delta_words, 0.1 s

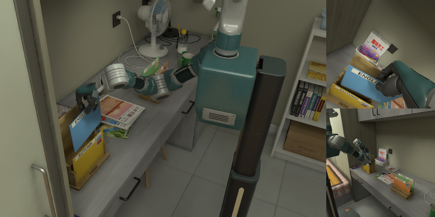R -252 756 1022, -14 99 7, -90 -15 41, 0, tips 14 38 125, 24 52 126, 6 54 125, -10 43 57, -22 41 52. Base. Camera 1808, 3 58 81, 100 -6 0

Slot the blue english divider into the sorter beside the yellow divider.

R left 7 down 2 near 15 tipaway 0t501508498i499497499m501497499r500500500l501499501 B500500500
